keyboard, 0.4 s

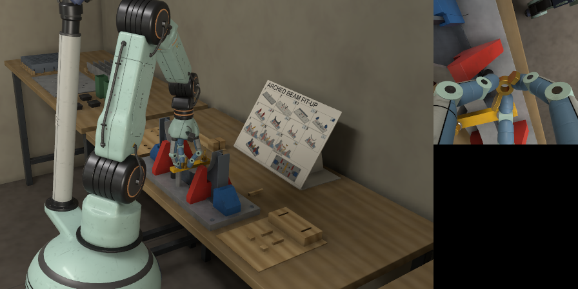R -78 698 1451, 2 100 -6, -98 3 22, 15, tips 0 -17 147, 14 7 146, -12 7 146. Base. Camera 1706, 1 40 92, 100 -4 0

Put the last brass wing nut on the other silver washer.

> a17 f2 w66 q35 l1 x15
